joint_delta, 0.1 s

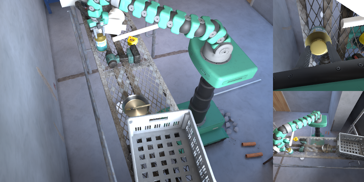R joints 10 26 13 -1 -6 35 -137, 666 -368 116, 0 0 -100, -98 -18 0, 42. Torso joints 421. Camera 786 790 1055, -17 -56 -81, -95 32 -2

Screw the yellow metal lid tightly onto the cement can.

R499501501500501499504490
